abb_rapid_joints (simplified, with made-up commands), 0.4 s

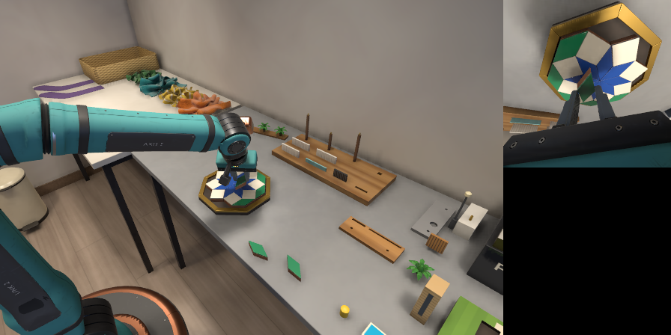R joints -12 -9 119 22 56 -62, 580 182 79, 19 36 -91, -89 45 0, 28. Base. Camera 387 -508 637, 25 77 -59, 94 -35 -5
MoveAbsJ [-12.0,-8.5,119.0,22.3,55.7,-61.6], v10, fine, tool0;
g_MoveTo 28.0;
Set_base [0.0,0.0,0.0];

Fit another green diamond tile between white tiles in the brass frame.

MoveAbsJ [-23.9,-11.5,122.6,20.0,52.4,-51.6], v300, fine, tool0;
g_MoveTo 24.1;
Set_base [0.1,-0.1,0.0];
